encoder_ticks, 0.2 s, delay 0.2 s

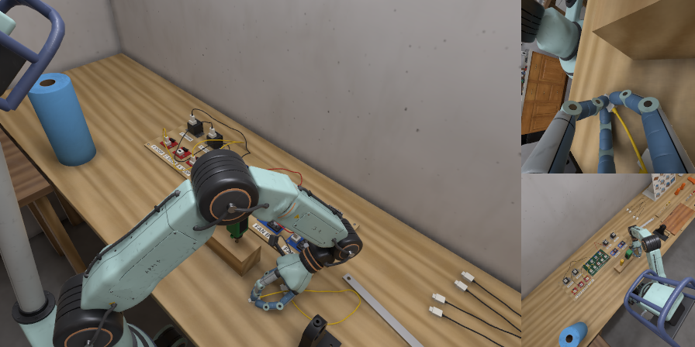R joints 29 32 94 2 96 -5, 263 -169 873, -71 36 -60, 54 -27 -80, 7, tips 0 -7 146, 14 3 145, -13 3 145. Torso joints 153. Base. Camera -55 -434 1679, 55 48 -69, 68 -73 4
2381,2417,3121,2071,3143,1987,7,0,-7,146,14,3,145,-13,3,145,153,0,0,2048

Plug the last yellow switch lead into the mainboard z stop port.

2381,2417,3125,2071,3137,1987,0,0,8,137,-5,-2,134,7,-4,134,153,0,0,2048
